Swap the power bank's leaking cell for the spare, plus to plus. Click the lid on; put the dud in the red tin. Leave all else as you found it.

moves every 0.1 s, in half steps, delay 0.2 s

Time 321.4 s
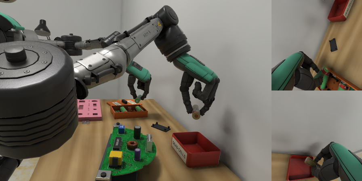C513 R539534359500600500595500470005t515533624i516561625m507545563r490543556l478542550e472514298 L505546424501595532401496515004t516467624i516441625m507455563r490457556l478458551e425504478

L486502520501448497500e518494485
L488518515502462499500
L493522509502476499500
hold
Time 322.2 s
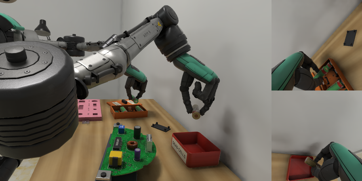C513 R539534359500600500595500470005t515533624i516561625m507545563r490543556l478542550e472514298 L501548429491595530404500470004t516467624i516441625m507455563r490457556l478458551e429504474

L492550507484498497500
L496542506490498497500
L496526506495500498500
L496512506500500500500
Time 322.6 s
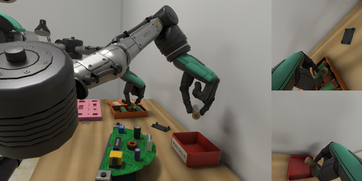C513 R539534359500600500595500470005t515533624i516561625m507545563r490543556l478542550e472514298 L500555430492597522405499469004t516467624i516441625m507455563r490457556l478458551e426507477

L497508503508500504500
L499512498517500505500
L502514495517500505500
L502516493514500504500
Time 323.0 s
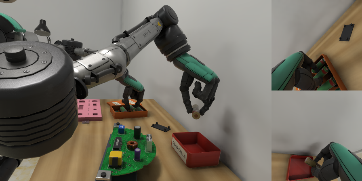C513 R539534359500600500595500470005t515533624i516561625m507545563r490543556l478542550e472514298 L500558431491597525405499469004t516467624i516441625m507455563r490457556l478458551e425509477

L501518496
L499520496
L498514501
Rt503515495
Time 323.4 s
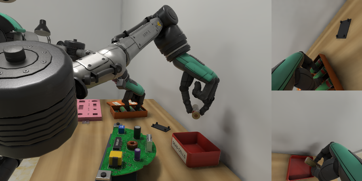C513 R539534359500600500595500470005t515533624i516561625m507545563r490543556l478542550e472514298 L500561430489594532405500468004t515467624i516440625m507455563r490457556l478458551e429510474

L498506501e500494500
L498500501
L498498501
hold
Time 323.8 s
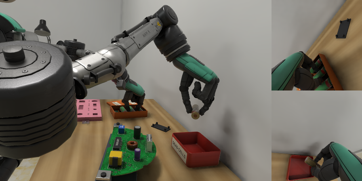C513 R539534359500600500595500470005t516533624i516561625m507545563r490543556l478542550e472514298 L500561430490594532405500468004t515467624i516440625m507455563r490457556l478458551e429510474

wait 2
Lt501493498i501507498
Lt500501500i500501500
Li500499500
Lt500502500i500499500
Lt500502500i500498500
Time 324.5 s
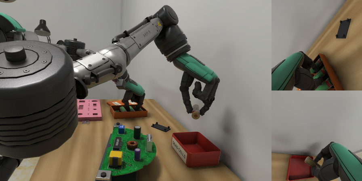C513 R539534359500600500595500470005t516533624i516561625m507545563r490543556l478542550e472513298 L500560430489594532405500469006t515468624i515439625m507455563r490457556l478458551e429509474

L500500500t500502500i500498500
Lt500503500
hold
L500488500t500503500
L500464500i499498500
L497434510497498499500t500503501
L494408525493494498500t501501501i500499500m500501504r500500503l500502503
